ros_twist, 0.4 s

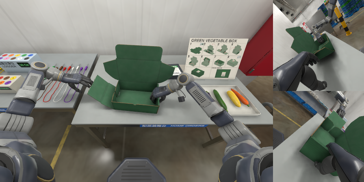R 491 -133 18, 0 3 -100, 8 100 3, 3, tips 16 39 123, 19 57 124, 4 58 123, -12 57 122, -29 58 109. L 532 322 98, 3 -34 -94, -7 94 -34, 70, tips 15 -4 124, 21 -89 126, 4 -89 126, -12 -90 122, -28 -92 108. Base. Head 0 50. Camera 109 1 590, 64 0 -77, 0 -100 0

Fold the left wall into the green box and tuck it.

right_twist: {linear: {x: 0.000, y: 0.000, z: 0.000}, angular: {x: 0.00, y: 0.00, z: 0.00}}
right_gripper: {position: 0.000}
right_thumb: {thumb_x: 0.000, thumb_y: 0.000, thumb_z: 0.000}
right_index: {index_x: 0.000, index_y: 0.000, index_z: 0.000}
right_middle: {middle_x: 0.000, middle_y: 0.000, middle_z: 0.000}
right_ring: {ring_x: 0.000, ring_y: 0.000, ring_z: 0.000}
right_little: {little_x: 0.000, little_y: 0.000, little_z: 0.000}
left_twist: {linear: {x: -0.007, y: -0.117, z: 0.072}, angular: {x: 0.01, y: 0.00, z: -0.16}}
left_gripper: {position: 0.070}
left_thumb: {thumb_x: 0.000, thumb_y: 0.000, thumb_z: 0.000}
left_index: {index_x: 0.000, index_y: 0.000, index_z: 0.000}
left_middle: {middle_x: 0.000, middle_y: 0.000, middle_z: 0.000}
left_ring: {ring_x: 0.000, ring_y: 0.000, ring_z: 0.000}
left_little: {little_x: 0.000, little_y: 0.000, little_z: 0.000}
cmd_vel: {linear: {x: 0.000, y: 0.000}, angular: {z: 0.000}}
head: {pan: 0.00, tilt: 0.00}
